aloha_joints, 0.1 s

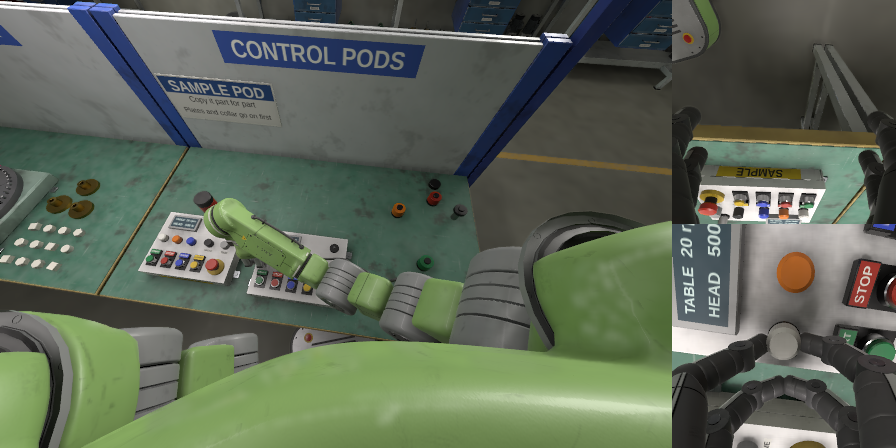R joints -52 20 21 66 129 136 9, 389 193 74, 0 0 -100, -99 14 0, 19, tips 18 -17 146, 18 18 146, -18 5 141, -18 -5 141. L joints 91 -12 54 72 96 -165 -113, 151 576 124, 31 -9 -95, 28 96 0, 126, tips 18 74 147, 18 -74 147, -18 -74 147, -18 74 147. Torso joints 750. Base. Head -10 62. Camera 95 -8 777, 46 -8 -88, -18 -98 0
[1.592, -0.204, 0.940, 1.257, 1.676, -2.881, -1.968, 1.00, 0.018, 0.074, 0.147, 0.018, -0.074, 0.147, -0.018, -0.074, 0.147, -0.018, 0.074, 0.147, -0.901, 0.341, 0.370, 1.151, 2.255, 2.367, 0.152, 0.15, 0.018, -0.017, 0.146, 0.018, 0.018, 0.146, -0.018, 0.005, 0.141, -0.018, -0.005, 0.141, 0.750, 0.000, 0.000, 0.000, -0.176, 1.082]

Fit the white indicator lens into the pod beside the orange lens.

[1.592, -0.204, 0.940, 1.258, 1.676, -2.881, -1.967, 1.00, 0.018, 0.074, 0.147, 0.018, -0.074, 0.147, -0.018, -0.074, 0.147, -0.018, 0.074, 0.147, -0.902, 0.344, 0.345, 1.151, 2.281, 2.327, 0.179, 0.03, 0.018, 0.012, 0.131, 0.018, -0.023, 0.122, -0.018, -0.020, 0.125, -0.018, 0.020, 0.125, 0.750, 0.000, 0.000, 0.000, -0.175, 1.082]
